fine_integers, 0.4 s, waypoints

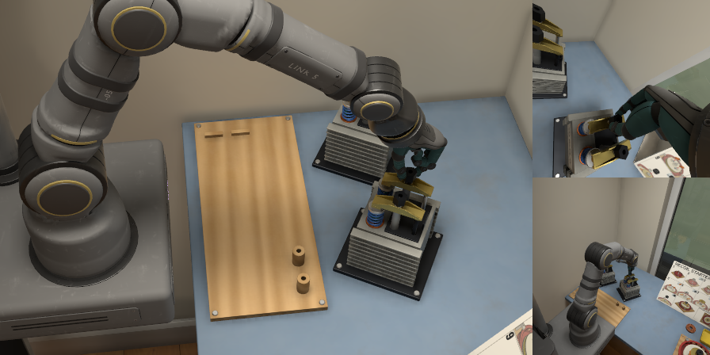R 527 42 167, -13 -2 -99, 97 18 -13, 4, tips 12 28 104, 13 52 106, 6 37 53. Base. Camera 229 -694 1071, 8 64 -77, 99 -12 0
52669,4229,16707,-19482,-23496,1448,440,1219,2774,10394,1316,5217,10561,573,3731,5330,0,0,0

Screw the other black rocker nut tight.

52593,4187,16762,-27488,-12550,767,0,1452,3967,10025,1568,3790,10063,573,3831,5230,-9,-9,-1
